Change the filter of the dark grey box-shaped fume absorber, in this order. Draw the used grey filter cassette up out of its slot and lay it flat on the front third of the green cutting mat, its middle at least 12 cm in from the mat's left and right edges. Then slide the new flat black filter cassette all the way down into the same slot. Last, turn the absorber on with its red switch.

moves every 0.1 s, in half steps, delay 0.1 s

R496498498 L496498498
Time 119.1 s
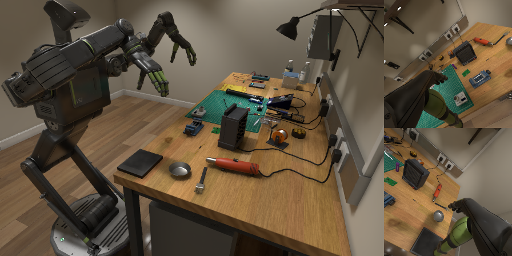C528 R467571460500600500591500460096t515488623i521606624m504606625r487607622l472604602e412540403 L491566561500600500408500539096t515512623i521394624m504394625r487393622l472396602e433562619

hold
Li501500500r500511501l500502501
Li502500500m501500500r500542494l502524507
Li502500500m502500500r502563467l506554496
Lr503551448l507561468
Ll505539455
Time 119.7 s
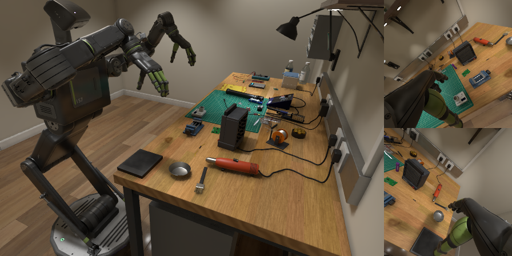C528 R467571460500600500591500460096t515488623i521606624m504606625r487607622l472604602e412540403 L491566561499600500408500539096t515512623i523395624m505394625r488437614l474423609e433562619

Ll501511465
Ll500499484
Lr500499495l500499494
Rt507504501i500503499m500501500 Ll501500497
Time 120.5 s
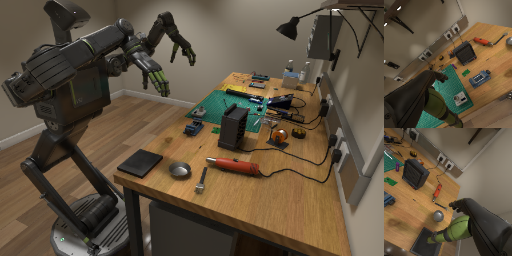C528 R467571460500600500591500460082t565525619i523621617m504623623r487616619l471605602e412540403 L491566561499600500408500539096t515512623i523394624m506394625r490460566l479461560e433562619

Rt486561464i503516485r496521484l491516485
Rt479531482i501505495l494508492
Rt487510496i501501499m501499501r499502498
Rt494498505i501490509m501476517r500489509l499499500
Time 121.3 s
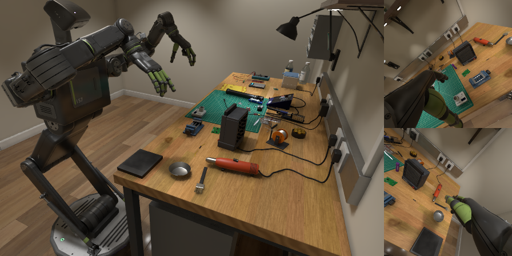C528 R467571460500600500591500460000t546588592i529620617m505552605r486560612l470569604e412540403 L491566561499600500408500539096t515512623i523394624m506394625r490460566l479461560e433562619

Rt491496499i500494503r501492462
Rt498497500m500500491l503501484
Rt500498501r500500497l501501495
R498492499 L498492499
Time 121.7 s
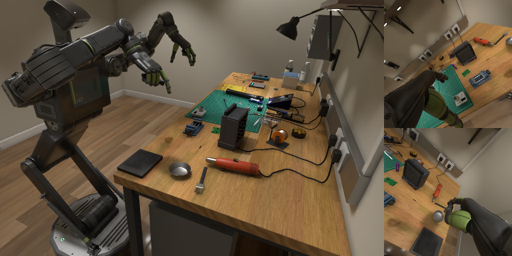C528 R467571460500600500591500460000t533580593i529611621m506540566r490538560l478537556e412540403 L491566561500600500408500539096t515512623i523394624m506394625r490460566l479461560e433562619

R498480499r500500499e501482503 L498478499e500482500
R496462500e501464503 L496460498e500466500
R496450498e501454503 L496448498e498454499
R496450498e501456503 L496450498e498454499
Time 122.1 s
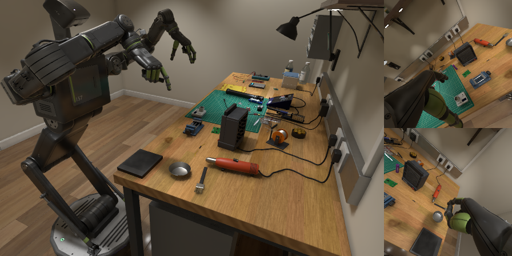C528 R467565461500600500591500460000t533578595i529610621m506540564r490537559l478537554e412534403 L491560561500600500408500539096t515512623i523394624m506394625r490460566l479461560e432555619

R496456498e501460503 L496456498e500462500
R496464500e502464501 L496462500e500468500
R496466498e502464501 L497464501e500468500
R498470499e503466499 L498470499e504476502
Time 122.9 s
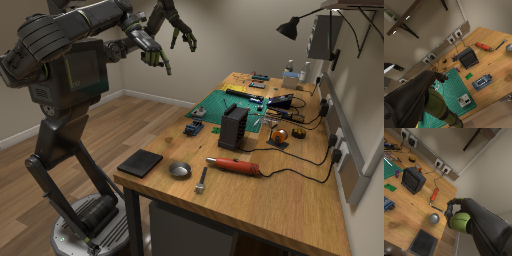C528 R467554460500600500591500459000t533578595i529610621m506540564r490537559l478537554e412523403 L491548561499600500408500539096t515512623i523394624m506394625r490460566l479461560e433545619

hold
hold
L500498500498500499500
L508502506496496500500
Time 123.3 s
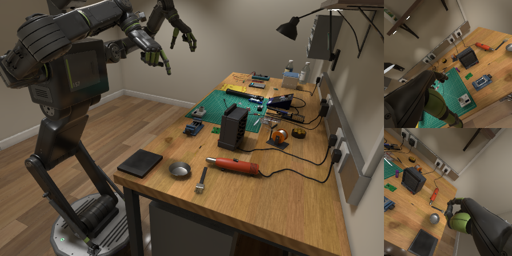C528 R467553460500600500591500460000t533578595i529610621m506540564r490537559l478537554e412523403 L491548561500600500408500539096t515512623i523394624m506394625r490460566l479461560e433545619

L521506516492494498500
L533512522488492498500
L545522526483490498500
L556532528480488499500e520564493
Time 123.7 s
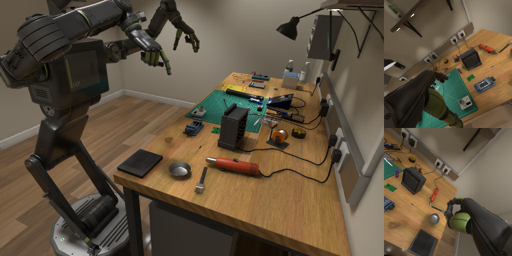C528 R467553460500600500591500460000t533578595i529610621m506540564r490537559l478537554e412523403 L496550564500600493406503535096t515512623i523394624m506394625r490460566l479461560e434550619

L565542523480488499500e530576482
L574552510480490499500e537578472
L582566494481492501500e547580459
L585568473483494502500e557576444
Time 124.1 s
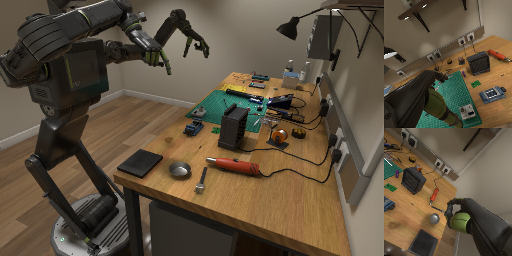C528 R467554461500600500591500460000t533578595i529610621m506540564r490537559l478537554e412523403 L513562569502597476404508525096t515512623i523394624m506394625r490460566l479461560e442570613

L586570449487498502500e561568433
L585568421493502501500e568556419
L580558398498506499500e570542408
L571544377504510497500e569526401
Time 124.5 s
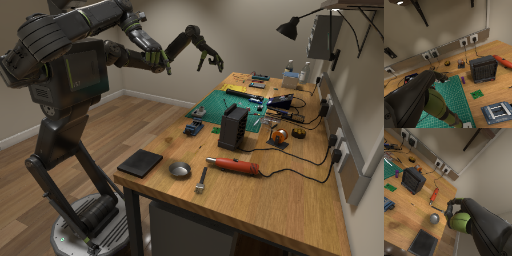C528 R467554460500600500591500459000t533578595i529610621m506540564r490537559l478537554e412523403 L533578555499595469404507525096t515512623i523394624m506394625r490460566l479461560e457582596

L561528365510514494500e565510396
L549514358515516490500
L538498361516516488500
L526486371516514486500
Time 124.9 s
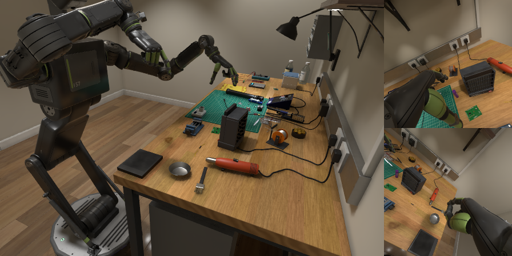C528 R467553460500600500591500459000t533578595i529610621m506540564r490537559l478537554e412522403 L546584525499597477407508537096t515512623i523394624m506394625r490460566l479461560e470581573

L517478384517512484500
L509474403516510483500
L505476423514510487500
L500480445510508490500
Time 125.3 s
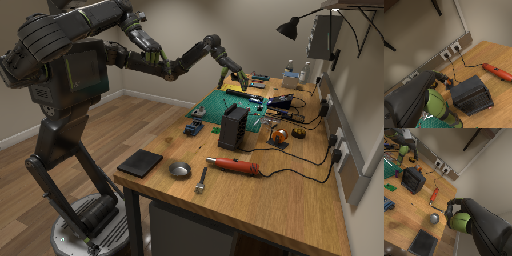C528 R467553460500600500591500460000t533578595i529610621m506540564r490537559l478537554e412522403 L550580502508599489412512547096t515512623i523394624m506394625r490460566l479461560e476575557

L497486467506504492500
L499492486
hold
hold
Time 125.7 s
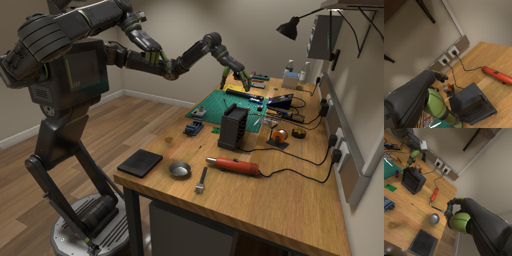C528 R467553460500600500591500460000t533578595i529610621m506540564r490537559l478537554e412522403 L551578496512599493414514550096t515512623i523394624m506394625r490460566l479461560e476574554

hold
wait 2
L494496499
L492494498
hold
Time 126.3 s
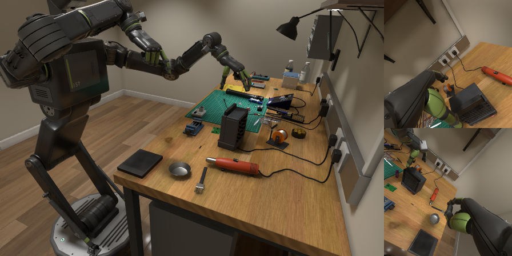C528 R467553460500600500591500460000t533578595i529610621m506540564r490537559l478537554e412522403 L550577496512599493414514550096t515512623i523394624m506394625r490460566l479461560e476574554

hold
hold
R508506502501496498500e498498499 L496500498t500489501i500515501m500512500
R522516505500492496500e497494501 L496506498
R544532507499488493500e509510505 L496514498t500486501i501513500m500512500
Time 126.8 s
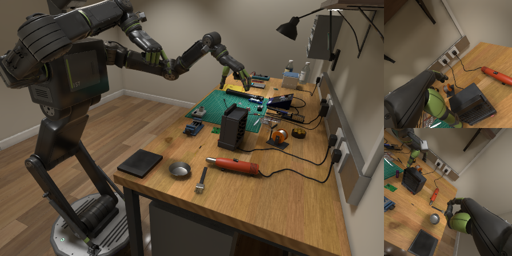C528 R469555461501600500592499461000t533578595i529610621m506540564r490537559l478537554e412521403 L550578496512599493414514550089t515506624i523404626m506400625r490460566l479461560e476574554

R562546511499482493500 L497520501t500488500i501511500m500512500
R574554515500478491500 L498528499t500488500i500512500m500512500
R578554515499478488500 L498532499t500488500i500512500m500512500
R577554514499478488500 L496534498t500489500i500511500m500512500
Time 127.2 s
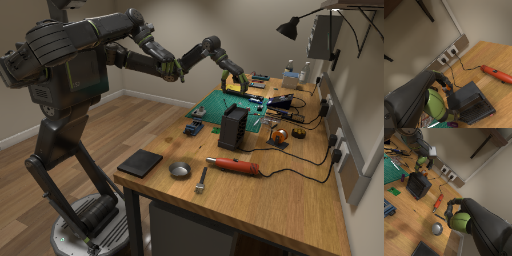C528 R481563463506600500596495473000t533578595i529610621m506540564r490537559l478537554e416527404 L550582496512599493414514550062t515493624i524417626m506414625r490460566l479461560e475577555

R576556516499476488500 L496534500t500490500i500505500m500510500
R576556516499476488500 L496530500t500497500i500504500m500505500
R576556516501478489500 L496522500t500497500i500501500m501503500
R577554514501478489500 L496514500t500498499i500503499m500502499l500500499
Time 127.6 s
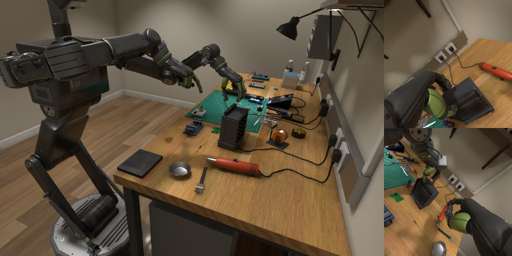C528 R501577467514599501599487492000t533578595i529610621m506540564r490537559l478537554e423539409 L550591496512599493414514550040t515482625i524427625m506426625r490460566l479461560e474582557

R577554514500478487500 L498506499t501483496i499509498m500509497r500500498l500500498
R577556514500478487500 Lt500494499i500503499m500503499r500500499l500500499
R577556514499478488500 Lt501485497i499506499m500507498r500500498l500499498
R574554515501478489500 Lt499508502i500494501m500495502r500500501l500500501
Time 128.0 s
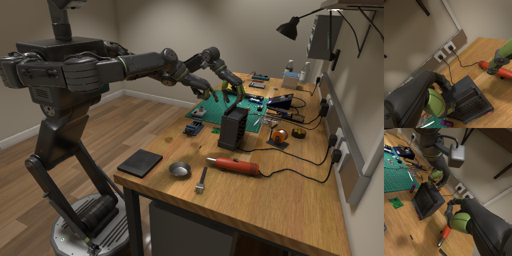C528 R519590470521598503597479508000t533578595i529610621m506540564r490537559l478537554e429550416 L550593496512599493414514550024t516471623i523433624m506432624r490460565l479461559e473583557

R569548514501480489500
R552536509500484491500 Li501494501
R530522507499490493500
R512508502
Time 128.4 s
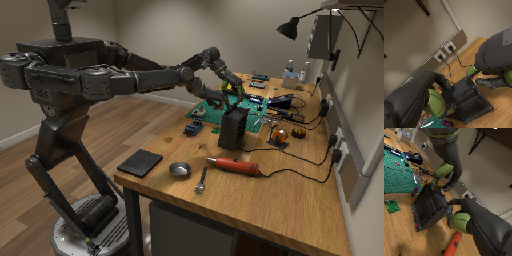C528 R533600473525597506594474522000t533578595i529610621m506540564r490537559l478537554e432557426 L550593496512599493414514550035t515478624i524428625m506428625r490460566l479461559e473583557

R500500500
hold
L496498498
hold
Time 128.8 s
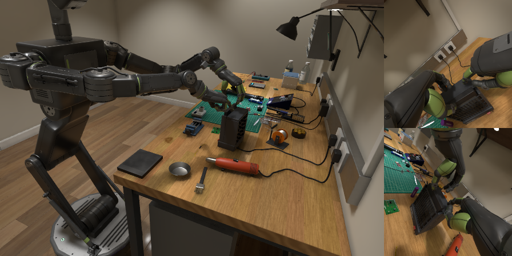C528 R535600473527596506594473522000t533578595i529610621m506540564r490537559l478537554e432558427 L550593496512599493414514550036t515479624i524427625m506428625r490460566l479461560e473583557

hold
R494496499
L497498501
R494494499
hold
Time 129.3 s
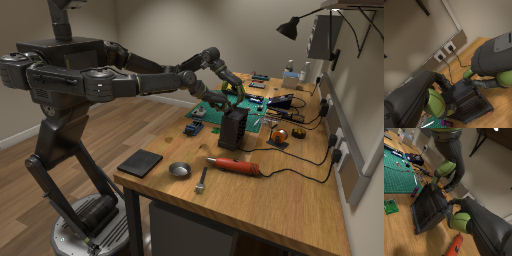C528 R534600473527596506594473522000t533578595i529610621m506540564r490537559l478537554e432558426 L550593496512599493414514550036t515479624i524427625m506428625r490460566l479461560e473583557

hold
hold
R495506493 L494508499
R493514487501500498500 L491520500
R494520490 L493526501
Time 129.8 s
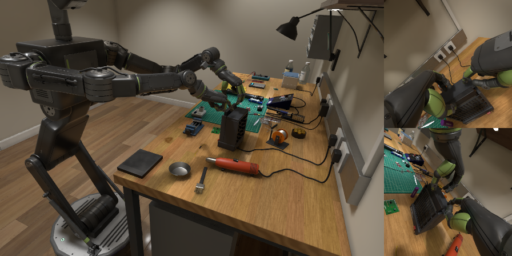C528 R534601473527596506594473522000t533578595i529610621m506540564r490537559l478537554e432558426 L550594496512599493414514550036t515479624i524427625m506427625r490460566l479461560e473584557

R495520497 L496526500t500494500i500504500m500505500
R496520498 L496524498
R496520500 L496518498i500504500m500505500
R496518500 L496510498t500496500i500504500m500505500
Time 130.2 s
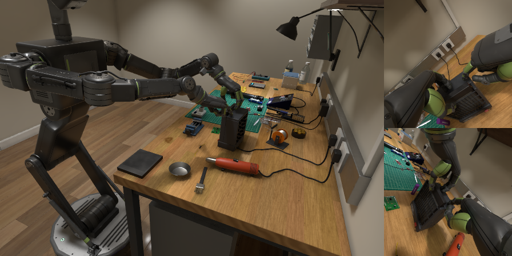C528 R534606471527596506593472522000t533578595i529611621m506540564r490537559l478537554e432561425 L550601496512599493414514550028t515474624i524431625m506432625r490460566l479461560e471588558

R496518500 Lt500496500i500504500m500505500
Ri500497501 L498498499t500496500i500504500m500505500
R498514499 Lt500496500i500504500m500505500
Ri500495502 Lt500496500i500504500m500505500
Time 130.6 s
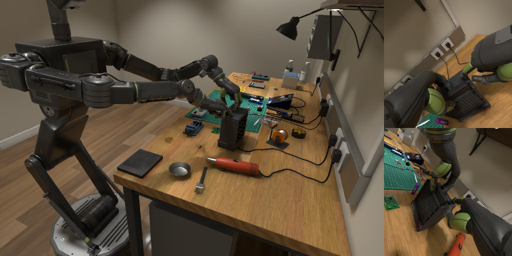C528 R534607471529595507593470522000t533578595i529613620m506540564r490537559l478537554e432562425 L549601496512599493414514550018t515470624i524435625m506437626r490460566l479461560e471588558

Ri500494502 Lt500496500i500504500m500506500
R496512500 Lt500496500i500504500m500500499
Ri500494502 Lt500501500i500505500
Lt500498499i499500500m500503499
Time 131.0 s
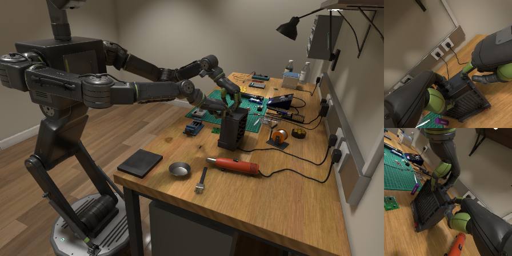C528 R534607471530595508593469522000t533578595i529612620m506540564r490537559l478537554e431562425 L549601496512599493414514550013t515467625i524439625m506440626r490460566l479461560e471588558

Lt501488496i499504498m500508497r500500499l500500499
Ri500494503 Lt502479493i498508497m499512496r500500497l501500497
Lt503474490i498512496m499514494
Lr500500497l501499497
Ri499492503 Lr500500497l501500497
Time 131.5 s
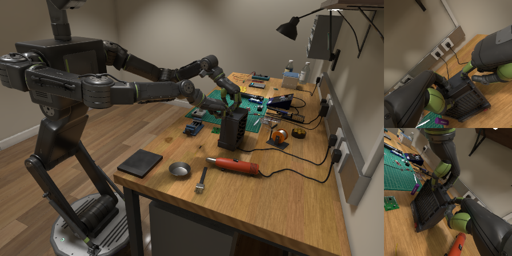C528 R534607471530595508593469522000t533578595i529612620m506540564r490537559l478537554e431562425 L549602496512599493414514550009t515465624i523441625m506441626r490460563l479461557e471588558

Ri499491503
Lr500500497l500500498
Ri500491504 L500498500
Lr500500497l500499498
Ri500491504
Ri500492503
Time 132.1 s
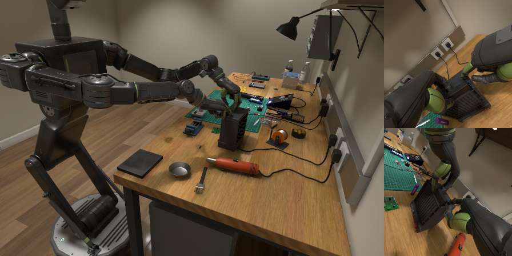C528 R534607471530595508592469522000t533578595i529612621m506540564r490537559l478537554e431562425 L549601496512599493414514550009t515465624i523441625m506441626r491460558l479460552e471588558

Ri500493503 Lr499499499l500499499
hold
L500490500
Ri500491503 L500474500r500499499l500499499
L500448500
L498426499
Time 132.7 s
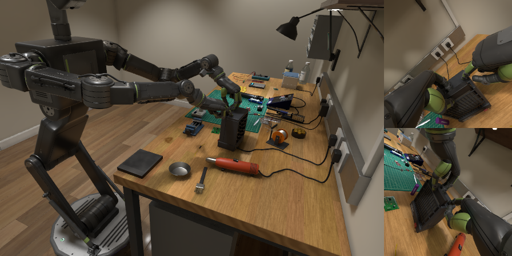C528 R534607471530595508592469522000t533578595i529612621m506540564r490537559l478537554e431562424 L549600496512599493414513550010t515465624i523441625m506441626r490459557l479459551e472587558

Ri500492502 L497410501501502498500t502475490i498511495r500498499e517450493
L497408501
Ri500492502 L497410501
Ri499490502 L496414498
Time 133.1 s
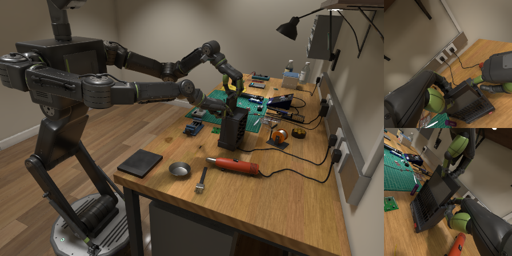C528 R535607471530595508592469522000t533578595i529611621m506540564r490537559l478537554e431562424 L550582496512599494415513551010t515466624i523441625m506441626r490457556l478458551e476575555

R492504498i499489503 L497416505499500497500
R490488493 L497422514497500496500
R486468484498500504500i500491503 L493442542494502490500
R478448473500502500500i500493502 L488474578491502484500
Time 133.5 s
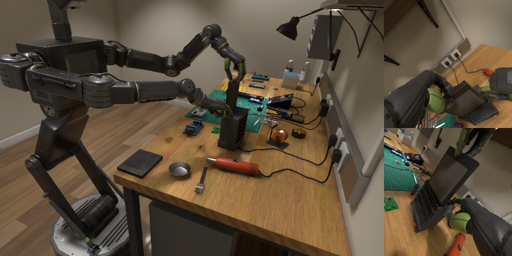C528 R534605471529596507593470522000t533578595i528605622m506540564r490537559l478537554e431560422 L550565499514599492415517551009t515466624i523441625m506441626r490457556l478458551e477568556

R470450454500504491500i500502500 L488506603486504479500
R461476429502508483500i500506499 L489510610485504478500
R450500412505514478500i500507498e444534402 L491510611486504479500
R441508407505516478500i500505498 L492512604487504477500
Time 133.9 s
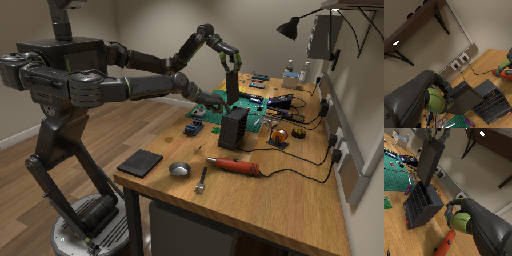C528 R528598459538592507591462517000t533578595i529606623m506540564r490537559l478537554e422560404 L549565521529594481421535550009t515466624i523441625m506441626r490457556l478458551e469579578

R433504410504516484500i500503499 L490516604487504477500
R428498418503516490500 L490522604486506479500
R424492425500518496500 L491528606486506479500
R421490428501518498500 L492534604486504479500
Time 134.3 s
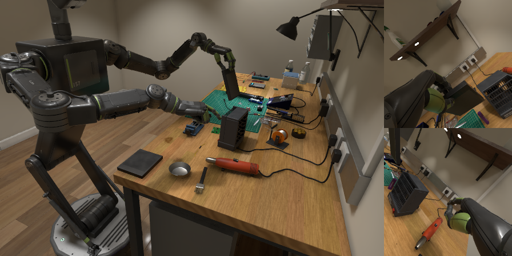C528 R513599440549587503587451505000t533578595i529610621m506540564r490537559l478537554e406567387 L548569544544585470430553548009t515466624i523441625m506441626r490457556l478458551e454587596

R419488427500518500500 L489538601486500479500
R420488425501518503500 L485544596488498480500
R419488427500518504500 L480550592490496481500
R420486430500518504500 L474558586489494483500t501475490i499510496
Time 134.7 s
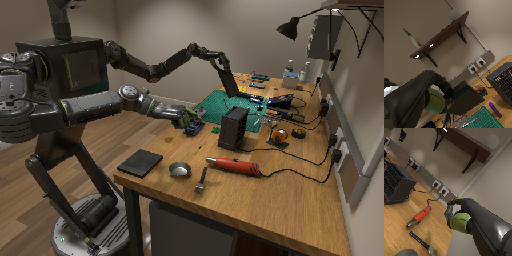C528 R496596424549587497587451492000t533578595i529610621m506540564r490537559l478537554e390566377 L546578566557573462440568542009t515466624i523441625m506441626r490457556l478458551e440598601

R420486430500518504500 L471564584491492484500
R420486430500518504500 L466568581492490485500
R418486429501518503500 L462570575491488486500
R418486429501518503500 L462574571491488486500
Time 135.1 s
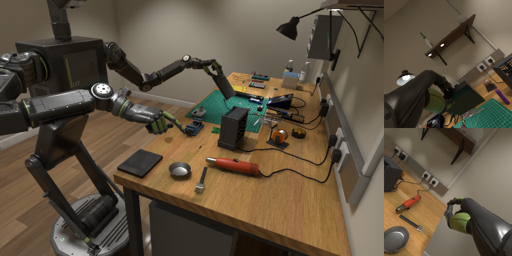C528 R478593409546588491586453480000t533578595i529610621m506540564r490537559l478537554e371563370 L540592585568562462447578533009t515466624i524441625m506441626r490457556l478458551e429611596

R420486430501518503500 L461572568491488486500
R420484430501518503500 L462570566491488486500
R420486430500518504500 L468560555494488490500
R420486430500518504500 L477542540497492494500
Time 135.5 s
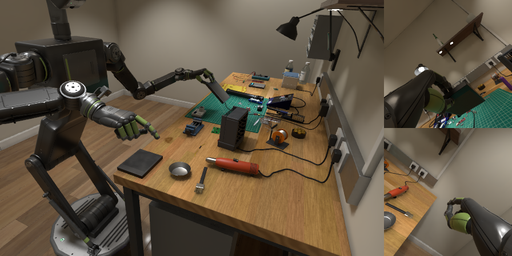C528 R460590393543589485583454468000t533578595i529610621m506540564r490537559l478537554e350560368 L532607600578552465453585522009t515466624i524441625m506441626r490457556l478458551e422620588

R420484430501518503500 L486522522497496496500
R420484430501518503500 L494508508
R420486430499518502500
R418486429499518502500
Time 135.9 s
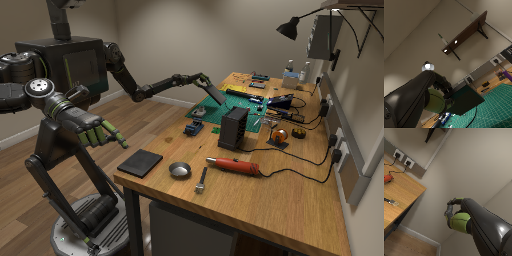C528 R445588380540590480579456458000t533578595i529610621m506540564r490537559l478537554e335556371 L530612604580550466454587519009t515466624i524441625m506441626r490457556l478458551e422621587

R420486430501518503500e416488534
R423486432501518503500e426492537
R434488442501516503500e439496533 L500498500
R454490459500510500500
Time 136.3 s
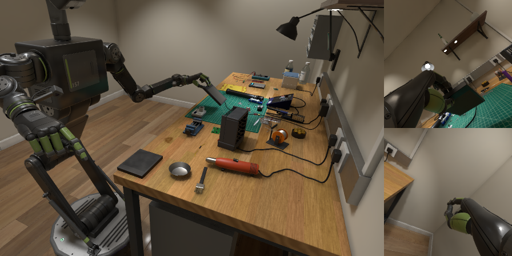C528 R427585364535590475573457448000t533578595i529610621m506540564r490537559l478537554e316553379 L530612604580550466454587520009t515466624i524441625m506441626r490457556l478458551e422621587

R474494477500506500500
hold
hold
hold
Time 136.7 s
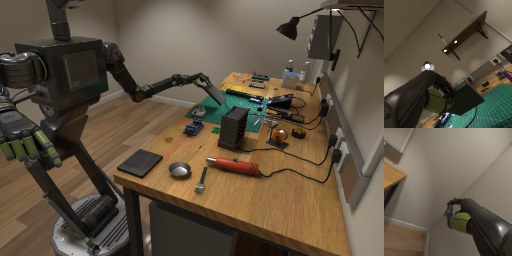C528 R420583359534590474571457444000t533578595i529610621m506540564r490537559l478537554e310553382 L530612604580550466454587520009t515466624i524441625m506441626r490457556l478458551e422621587

hold
hold
R501500498
R503500499
hold
